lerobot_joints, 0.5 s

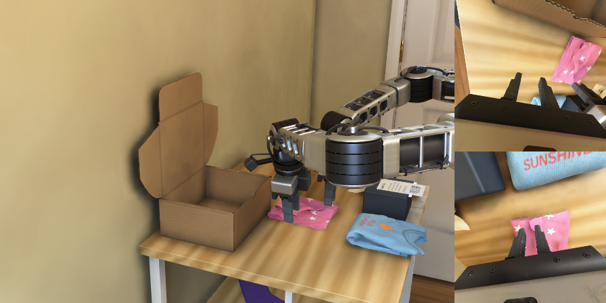R joints 90 -9 -105 70 -90 80 -118, 431 96 50, 7 -8 -99, -30 95 -10, 20. L joints 101 74 -110 111 99 -69 51, 405 302 96, 8 -25 -97, 30 -92 26, 36. Torso joints 360. Base. Camera -257 1237 652, 64 -69 -34, -74 -68 0
{"right_j1.pos": 89.5, "right_j2.pos": -8.8, "right_j3.pos": -105.0, "right_j4.pos": 70.3, "right_j5.pos": -90.4, "right_j6.pos": 79.5, "right_j7.pos": -118.2, "right_grip.pos": 18, "left_j1.pos": 101.2, "left_j2.pos": 74.4, "left_j3.pos": -110.0, "left_j4.pos": 110.9, "left_j5.pos": 99.1, "left_j6.pos": -68.6, "left_j7.pos": 51.4, "left_grip.pos": 32, "t1.pos": 360.3, "forward.pos": 0.0, "left.pos": 0.0, "turn_left.pos": 0.0}

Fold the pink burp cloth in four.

{"right_j1.pos": 88.4, "right_j2.pos": -5.7, "right_j3.pos": -103.6, "right_j4.pos": 70.4, "right_j5.pos": -88.9, "right_j6.pos": 78.1, "right_j7.pos": -121.4, "right_grip.pos": 18, "left_j1.pos": 101.2, "left_j2.pos": 74.4, "left_j3.pos": -110.0, "left_j4.pos": 110.9, "left_j5.pos": 99.1, "left_j6.pos": -68.6, "left_j7.pos": 51.5, "left_grip.pos": 32, "t1.pos": 360.2, "forward.pos": 0.0, "left.pos": 0.1, "turn_left.pos": 0.0}
